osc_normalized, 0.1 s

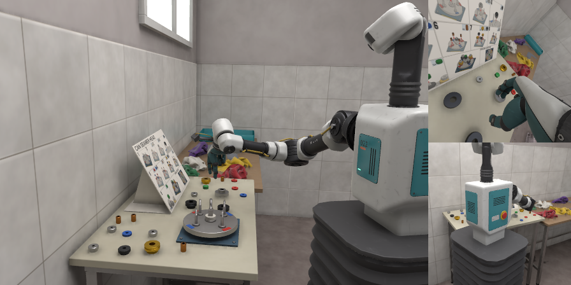R 375 -565 990, -2 0 -100, 4 -100 -1, 47, tips 15 16 124, 24 77 126, 6 78 125, -10 41 65, -21 39 59. Base. Camera 570 703 1379, -15 -97 -20, -99 15 2

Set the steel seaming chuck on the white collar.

[-0.055, -0.129, -0.039, -0.004, -0.011, -0.165, 0.02, 0.000, 0.000, 0.000, 0.000, 0.000, 0.000, 0.000, 0.000, 0.000, 0.000, 0.000, 0.000, 0.000, 0.000, 0.000, 0.000, 0.000, 0.000]
